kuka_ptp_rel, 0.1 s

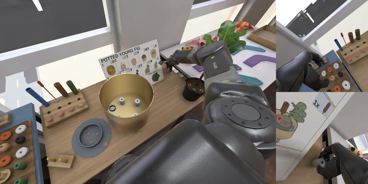R joints 74 59 -121 45 76 -21 40, 486 -685 39, -11 -20 -97, 87 -49 1, 19, tips 15 30 124, 24 65 125, 6 64 124, -10 40 60, -21 40 54. L joints 119 68 -115 111 74 -60 48, 490 320 323, -1 0 -100, -100 1 1, 46, tips 15 -17 124, 24 -77 126, 7 -77 126, -10 -40 66, -22 -39 59. Torso joints 313. Base. Head -36 52. Camera 65 -45 676, 48 -36 -80, -59 -81 2

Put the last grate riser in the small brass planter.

R: PTP_REL {A1 2.94, A2 2.27, A3 0.11, A4 3.96, A5 -3.06, A6 -2.39, A7 1.44}
R: GRIP(3.4)
R: SET_ring({ring_x 0.1, ring_y 0.9, ring_z -1.7})
R: SET_little({little_x -0.4, little_y 0.8, little_z -1.2})
L: GRIP(45.4)
